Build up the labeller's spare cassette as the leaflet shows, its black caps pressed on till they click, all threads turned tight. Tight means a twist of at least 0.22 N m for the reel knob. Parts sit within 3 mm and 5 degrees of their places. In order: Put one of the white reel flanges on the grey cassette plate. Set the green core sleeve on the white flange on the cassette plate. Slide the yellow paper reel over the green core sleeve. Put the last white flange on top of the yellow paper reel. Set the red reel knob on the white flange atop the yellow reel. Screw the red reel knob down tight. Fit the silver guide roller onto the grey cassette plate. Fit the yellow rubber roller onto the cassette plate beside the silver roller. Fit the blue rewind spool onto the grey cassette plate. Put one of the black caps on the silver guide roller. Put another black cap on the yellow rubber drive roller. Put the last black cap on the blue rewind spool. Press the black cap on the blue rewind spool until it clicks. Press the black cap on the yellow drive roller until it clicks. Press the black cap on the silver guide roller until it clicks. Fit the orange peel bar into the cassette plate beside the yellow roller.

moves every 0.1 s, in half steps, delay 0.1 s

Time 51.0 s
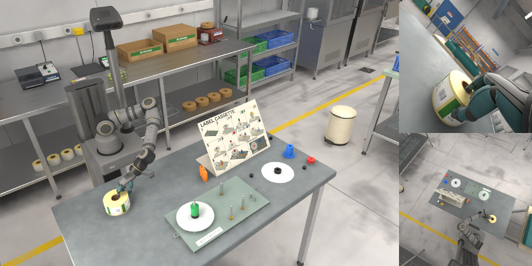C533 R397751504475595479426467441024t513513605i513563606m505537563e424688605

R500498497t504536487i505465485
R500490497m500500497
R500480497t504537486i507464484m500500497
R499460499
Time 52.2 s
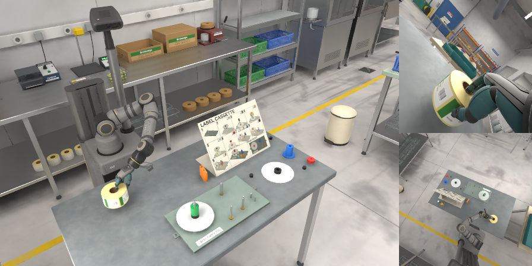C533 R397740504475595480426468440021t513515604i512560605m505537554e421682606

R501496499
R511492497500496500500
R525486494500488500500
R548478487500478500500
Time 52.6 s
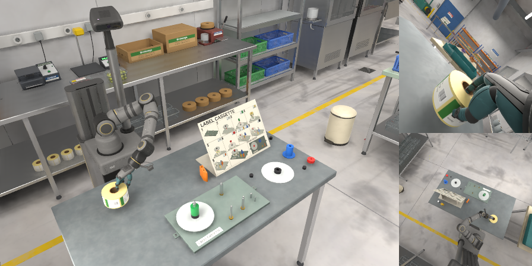C533 R398739504476595479427468440021t512515604i512560605m505538553e421682606

R569470483500468500500
R584464478500460500500
R591462476499456501500
R595460475499456501500
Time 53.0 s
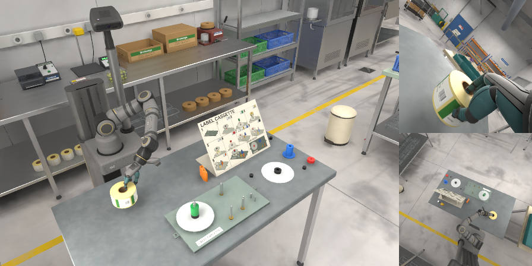C533 R410735500480595476440469426021t512515604i512560605m505538553e420679607

R595460475500456500500
R595460475500456500500
R595460475500454500500
R595458475500454500500
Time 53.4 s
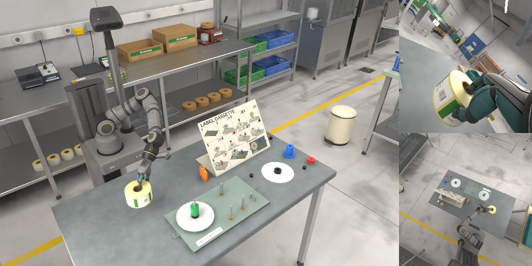C533 R427728496487595472461469413021t512515604i512560605m505538553e418674606

R595458475500454500500
R595458475500456500500
R594460473499456499500
R594458473499456499500
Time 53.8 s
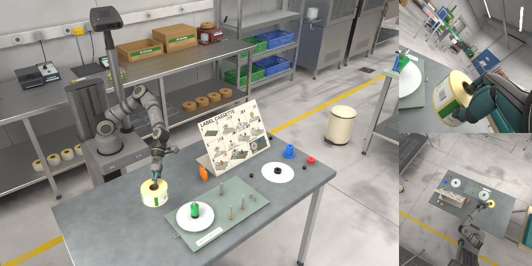C533 R444722492494595470486469406021t512515604i512560605m505538553e417668602

R594460473499454499500
R595462475500454500500
R595468475501454499500
R590478475501456499500
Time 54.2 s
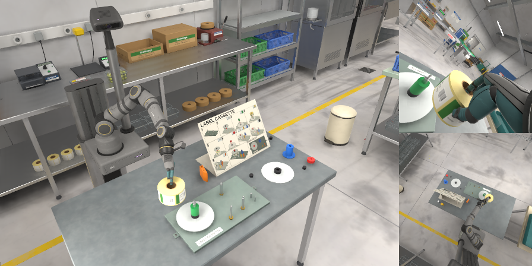C533 R461716487502595470512470405021t512515604i512560605m505538553e415663593

R584488478500460497500
R570504481499466499500
R556518484499472499500
R535534489499482499500
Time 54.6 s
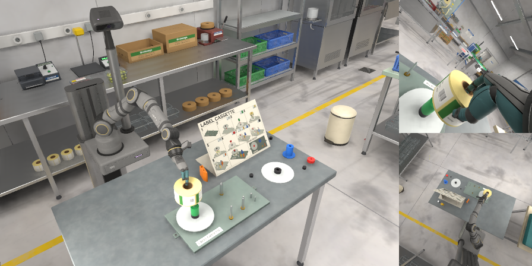C533 R476715484509595472533470410021t511515604i512560605m505538553e414661582

R520542494500490497500
R507548498
R500546500
R497538500500500500500
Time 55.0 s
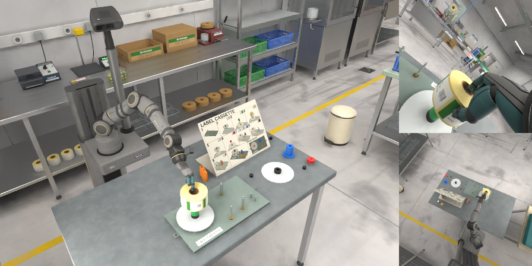C533 R480723483512595473539470413021t511515604i512560605m505538553e415664577

R497524500
R497512500
R497502500499500499500
hold
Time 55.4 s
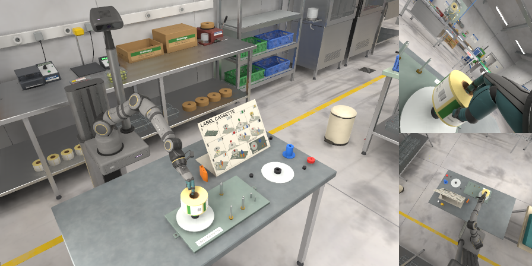C533 R480727483511596473539471413021t511515604i512560605m505538553e416666577

hold
hold
hold
hold
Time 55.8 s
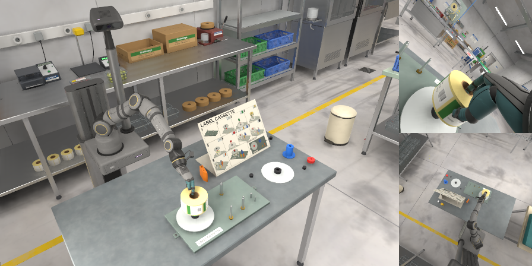C533 R480728483512595473539470413021t511515604i512560605m505538553e417666577

R496494499
hold
Rt505537485
hold
hold
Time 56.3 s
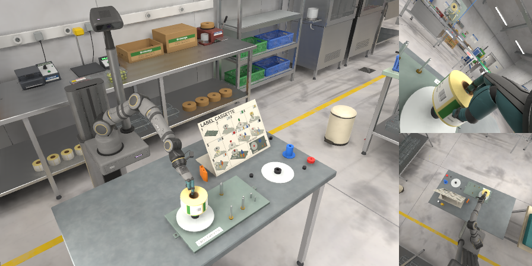C533 R479727483512595473539470413021t512515604i512560605m505538553e416666577

R499498501497500497500
R497498503496500496500
R495502506491500495500
R493504507490500493500
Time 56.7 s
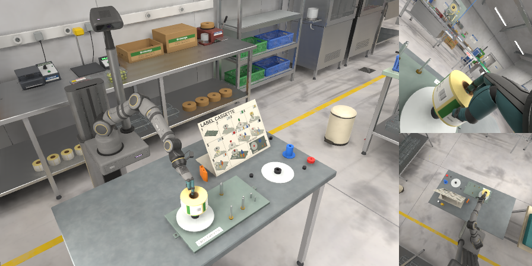C533 R479728483512595472538469413021t512515604i512560605m505538553e417666577

R493506507490500493500
R495506506
R497504500494500497500
R497504497499500499500
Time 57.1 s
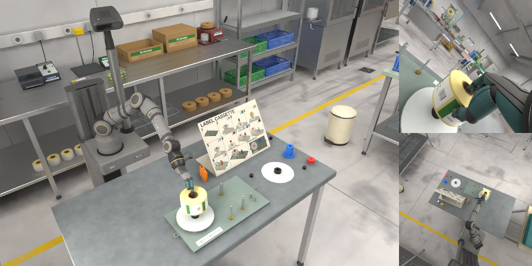C533 R479729484515593467537464415021t512515604i512560605m505538553e418667581

R500504494501500501500
R500502492506500503500
R501506493510500504500
R500508492510500504500
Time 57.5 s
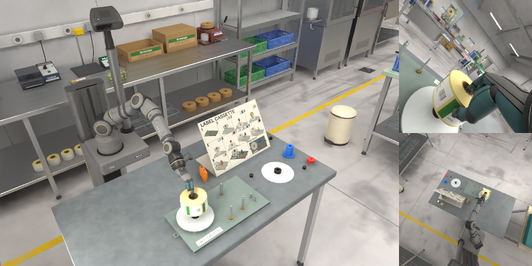C533 R479731483515594468538465414021t512515604i512560605m505538553e418668580

R498516496
R499522499504500501500
R499526499
R499528499
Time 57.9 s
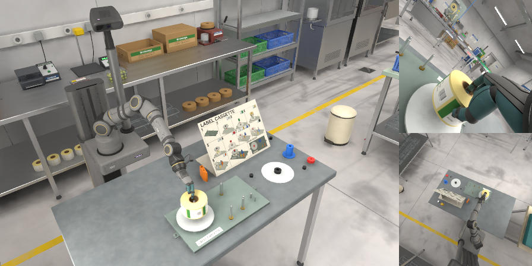C533 R479734483513595473538470413021t512515604i512560605m505538553e418668576

R497528500
R497526500499500499500
R497518500
R499512499
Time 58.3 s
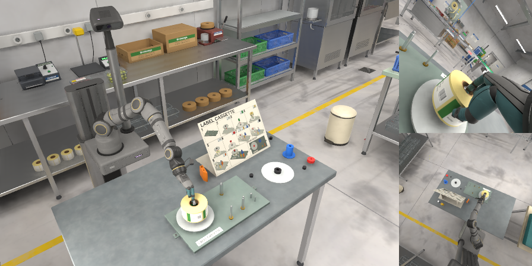C533 R479739483513596474538471412021t512515604i512560605m505538553e419671576

hold
R497502500
hold
hold
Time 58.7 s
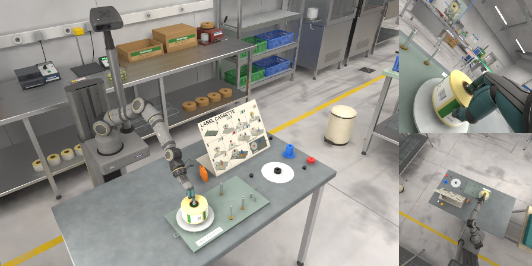C533 R479741483513595473538470413021t512515604i512560605m505538553e420672576

hold
R499504499t501520496i503481495
Rt500499500i500499500
Ri500501500
R500504497501500501500t500499500i500501500
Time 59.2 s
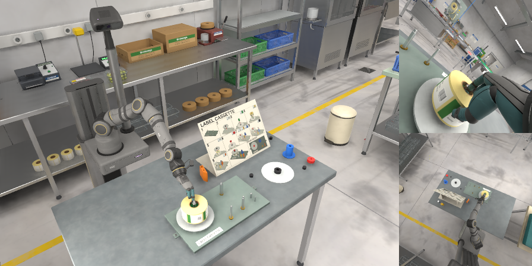C533 R479741483513595473538470413023t512514604i512561605m505538553e420672576

Rt500499500i500502500
Rt500498500i500503500
hold
R499502499i500504500
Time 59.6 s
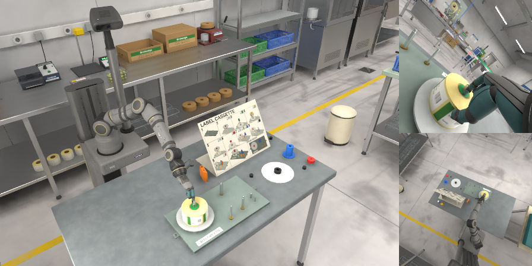C533 R479741483513595473538470413025t512512604i512562605m505538553e420672576

Ri500504500
Ri500504500
Ri500504500
hold
Ri500505500
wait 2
Ri500505500
R501496496
R501488496
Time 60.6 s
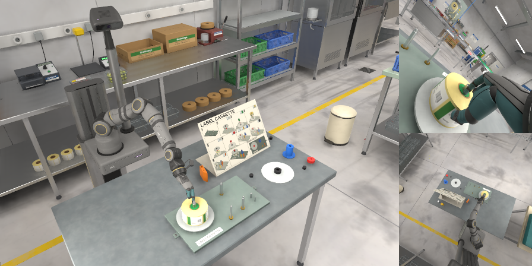C533 R479741483513595473538470413027t512511604i512563605m505538553e420672576

R501470496i500505500
R498446496i500505500
R497420497
R499396499i500501501m500500501
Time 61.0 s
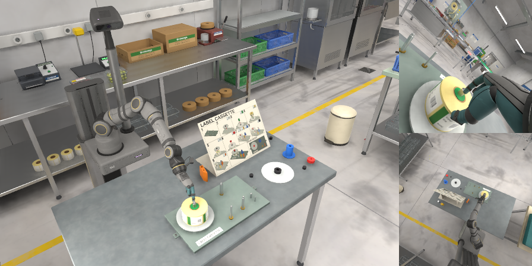C533 R479735483513596473538470413029t512511604i512567605m505538553e419670576

R499380499t500501500i500497500m500499505
R499372499t500503500i500495500
R496376499m500500505
R497386500m500500505
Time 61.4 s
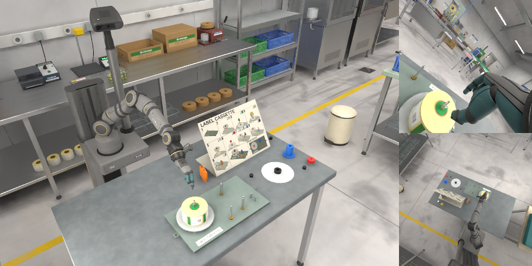C533 R479715483513596473538470413026t512513604i512565605m505537557e413662577

R499410499m500500505
R499436499t500501500
R499462499
hold
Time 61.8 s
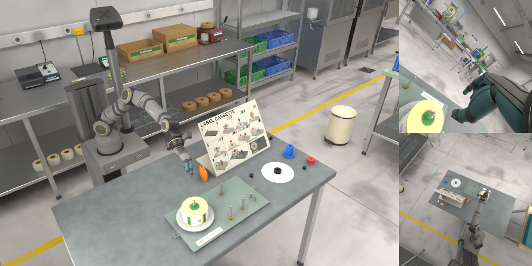C533 R479700483513596473538471413023t512514604i512564605m505537562e409657576

hold
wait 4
R500502497
hold
hold
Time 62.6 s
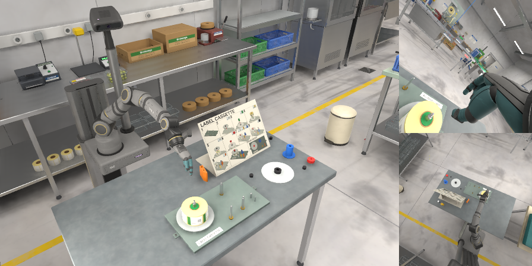C533 R479699483513596473538471413023t512514604i512564605m505537562e409657576

hold
hold
B499503500
B498507500
B497513500
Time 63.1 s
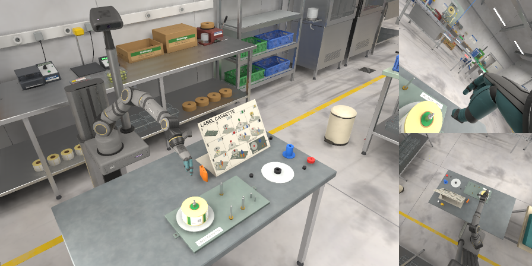C533 R479699483513596473538471412023t512514604i512564605m505537562e409657576

B496518500
B494523500
B493528500
B492533500
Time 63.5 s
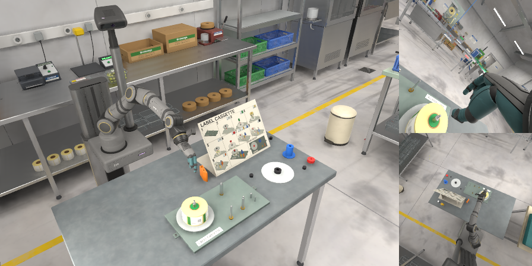C533 R484699488513596473538471412023t512514604i512564605m505537562e414657582

B490537500
B489542500
B488546501
B488550501
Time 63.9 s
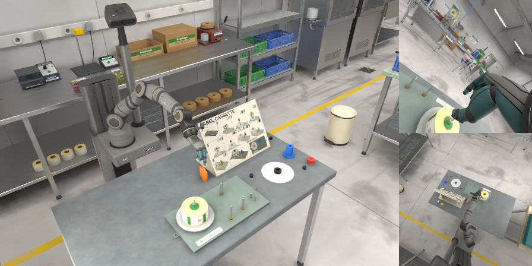C533 R495699501513596473538471412023t512514604i512564605m505537562e425657594

B487554500
B485558500
B484561500
B484563500
